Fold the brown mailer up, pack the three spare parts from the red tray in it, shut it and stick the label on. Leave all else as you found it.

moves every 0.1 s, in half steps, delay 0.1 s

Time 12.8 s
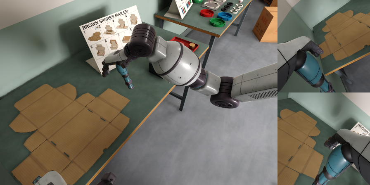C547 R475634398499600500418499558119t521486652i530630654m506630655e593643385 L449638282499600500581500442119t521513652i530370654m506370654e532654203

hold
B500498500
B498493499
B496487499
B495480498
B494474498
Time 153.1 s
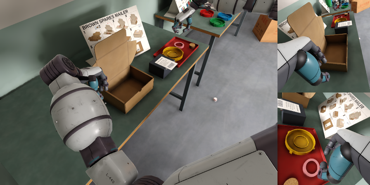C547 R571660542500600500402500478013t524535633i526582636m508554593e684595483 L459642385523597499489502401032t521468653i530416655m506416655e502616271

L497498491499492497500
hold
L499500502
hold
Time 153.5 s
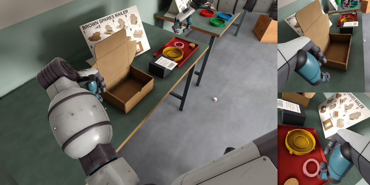C547 R571660542500600500402500478013t524535633i526582636m508554593e684595483 L458640382526597500498500400032t521468653i530416655m506416655e503616268

R510516501
R527544502
R537570503
R534578505
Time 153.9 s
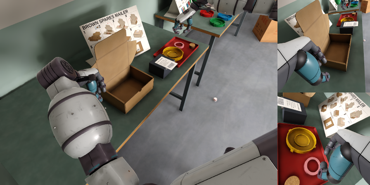C547 R574663542500600500402500478013t524535633i526582636m508554593e684596482 L458640382526597499498500400032t521468653i530416655m506416655e503616268

R524580504
R515582500
R506568500
R502542501
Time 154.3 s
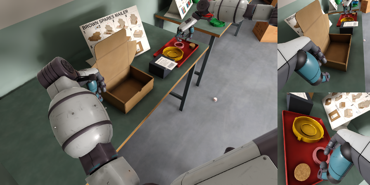C547 R579679543500600499402500478013t524535633i526582636m508554593e684602479 L458640382526597499498500400032t521468653i530416655m506416655e503616268

R500524500
R500518500
R501516498
hold
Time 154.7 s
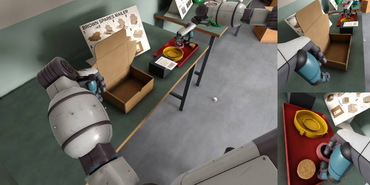C547 R579686543500600500402500478013t524535633i526582635m508554593e682605478 L458640382526597499498500400032t521468653i530416655m506416655e502616268

hold
Rt500502500i500499501
Rt500505500i500496501
hold
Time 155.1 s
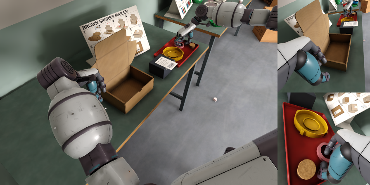C547 R579686543500600500402500478012t524536633i526581634m508554593e682605478 L458641382526597499498500400032t521468653i530416655m506416655e503616268

Ri500496501
Ri500496501
hold
Rt499502500i500496501
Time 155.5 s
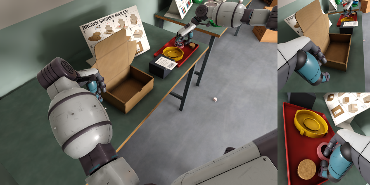C547 R579686543500600500402500478005t524540633i527575634m508554593e682605478 L458641382526597499498500400032t521468653i530416655m506416655e503616268

Rt499503500i500496501
Rt500503500
Rt500504500i500496501
Rt500504500i500496501
Rt500499500i500501501
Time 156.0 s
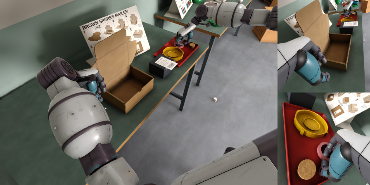C547 R579686543500600500402500478000t524543633i527571634m508554593e682605478 L458640382526597499498500400032t521468653i530416655m506416655e503616268

Rt501501499i500500499m500500498
Rt501503498i500498499m500499496
Rt501504498i500497499
Rt501505498i501496499m500500496
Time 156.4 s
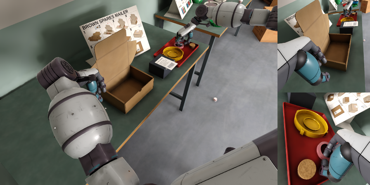C547 R579686543500600500402500478000t524544633i527570634m508554591e682605478 L458641382526597499498500400032t521468653i530416655m506416655e503616268

R502504501m500500496
R502498501m500500496
R502490501i500496499m500500496
R500482500m500500496e510486507
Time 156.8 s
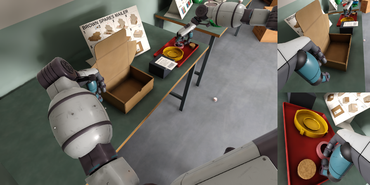C547 R579686543500600500402500478000t524545632i528570634m508554586e682605478 L458641382526597499498500400032t521468653i530416655m506416655e503616268

R500470500t500503499i500497499m500500496 Le496494494
R500440500t500501500i500499500m500501497
R499418502m500501499
R500438500m500501501
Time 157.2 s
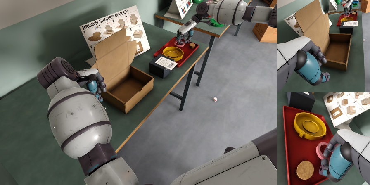C547 R579680543500600500402500478000t524544633i527570635m508554581e685602479 L458640382526597499498500400032t521468653i530416655m506416655e502615267

R501480498t501502499i501497499
Rt501503499i501497498m501500500
R499500502t500501500i500498499
Rm500500501
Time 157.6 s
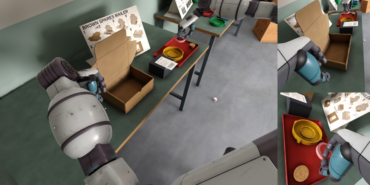C547 R579672543500600500402500478000t524544633i528570635m509555582e687599481 L458640382526597499498500400032t521468653i530416655m506416655e502615267

R490480484
R474448464t501502499
R457426444500498500500t501503499i500498499
R450428434
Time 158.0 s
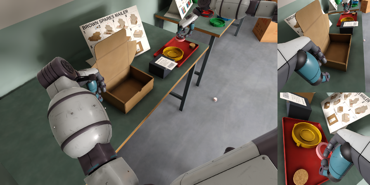C547 R577668540500600500402500478000t524544633i527570635m509555583e688597481 L458640382526597499498500400032t521468653i530416655m506416655e502615267

R445442423500496500500i501497499
R443452421t501504499m500500498e500488506
R441460416i501496498m500500497
R440466413497498501500t501505498i501495497
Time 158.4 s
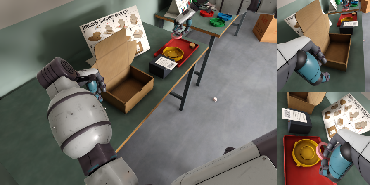C547 R567655525500600501403501476000t524544633i528570635m509555583e690594482 L458640382526597499498500400032t521468653i530416655m506416655e502615267

R438474411m500500498
R439480409497496501500
R439484409m500501499
R437488408
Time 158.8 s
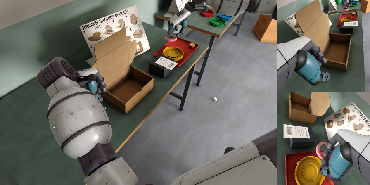C547 R555649507500600500403500475000t524545633i528569635m509555580e686595482 L458640382526597499498500400032t521468653i530416655m506416655e502615267

R437492408500498500500
R437492408500496500500
R437494408t501503499i500496498
R434492410499498502500i500497499e445524495
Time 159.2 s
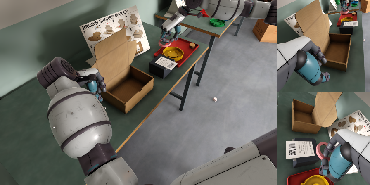C547 R542647489500600500404500473000t524545633i528569635m509556579e677601482 L458640382526597499498500400032t521468653i530416655m506416655e502615267

R435494408499496502500t500502500m500499502
R434490410m500499503
R436492412500496500500m500499504
R434490412t501502499
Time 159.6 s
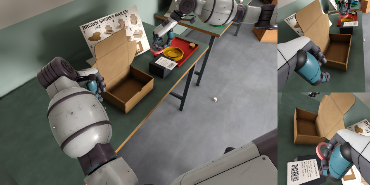C547 R530645470500600500404500471000t524544633i527570635m509555581e666606480 L458640382526597499498500400032t521468653i530416655m506416655e502615267

R431490413500496500500
R429488412500496500500
R429490414500494500500
R428496416
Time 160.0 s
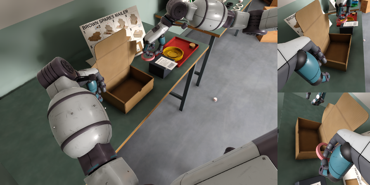C547 R516643453500600500405500469000t524544634i527569635m509555583e650611477 L458640382526597499498500400032t521468653i530416655m506416655e502615267

R426512422499496502500
R428530429499496502500
R436556444499496502500t500503499
R446580464500496500500t501504498i501497498m500500499
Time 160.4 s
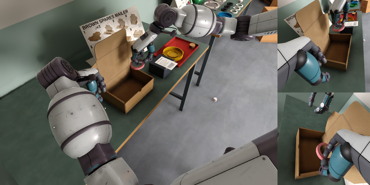C547 R502645436500600500406500466000t524544634i527569635m509555583e633616470 L458640382526597499498500400032t521468653i530416655m506416655e502615267

R466594483i501496498m500500497
R485592493t501505498
R497588501i501495498m500501497
R501588504
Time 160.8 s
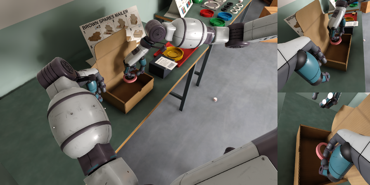C547 R494662431501600500407501464000t524544633i528569635m509555581e627622463 L458641382526597499498500400032t521468653i530416655m506416655e502615267

R498586506t501505498
R494586504m500500499
R494572506e500514485
R497552503
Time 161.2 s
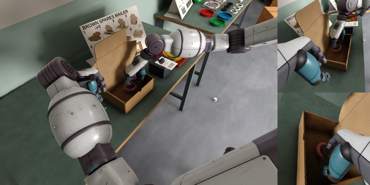C547 R493679432501600499407500464000t524545633i528569635m509556579e628627459 L458640382526597499498500400032t521468653i530416655m506416655e502615267

R499526502t500502499i500498499
Rt500499500i500501500
R502502501m500500501
Rt500499500i500501500
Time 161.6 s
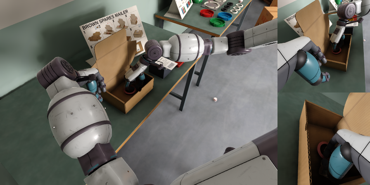C547 R492686432500600500407500464000t524544633i528569635m509556579e628628457 L458640382526597499498500400032t521468653i530416655m506416655e502615267

Ri500501500
Rt500498500i500502500
Rt500494500i499507500m500500501
Rt500489500i498513501m500499506
Rt500487501i497514501m500500507
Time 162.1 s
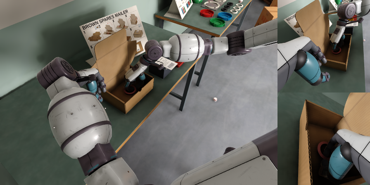C547 R493686432500600500407500464003t524541633i528573634m509556580e628628457 L458641382526597499498500400032t521468653i530416655m506416655e502615267

Rt500489501i497512501m500500507
Rm500500507
Rt500501500i499503501m500499507
Rt500502499i500498500m500499504
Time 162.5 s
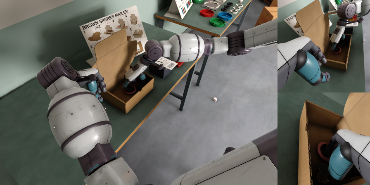C547 R493686432500600500407500464020t524530633i525585634m509555590e628628457 L458640382526597499498500400032t521468653i530416655m506416655e502615267

Rt500505499i500495500m500500498
Rt501504498i501494499m500499496
Rm500500496
Rt500503499i500497499m500500496
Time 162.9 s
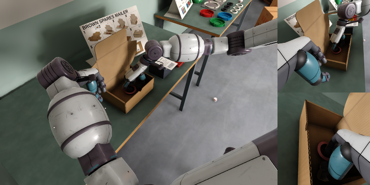C547 R493686432500600500407500464012t525535632i526580633m509554589e628628457 L458641382526597499498500400032t521468653i530416655m506416655e502615267

Rt500503500i500497500m500500496
Rm500500496
Rt499498502i499503502m500500507
hold
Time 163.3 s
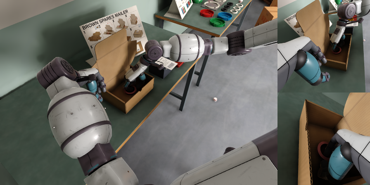C547 R493686432500600500407500464007t525538632i527577633m509554585e628628457 L458640382526597499498500400032t521468653i530416655m506416655e502615267

R500490500i499504502
R500454500t499498501i499503502
R499412502t500498500
R505388504t500499500
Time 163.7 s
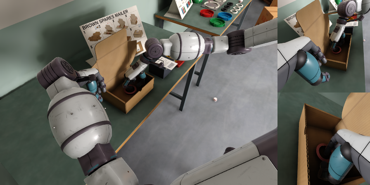C547 R493681432500600500407500464012t524535634i526581636m509554593e628628458 L458641382526597499498500400032t521468653i530416655m506416655e502615267

R515390505
R528394511i500500499
R540398519
R553404525
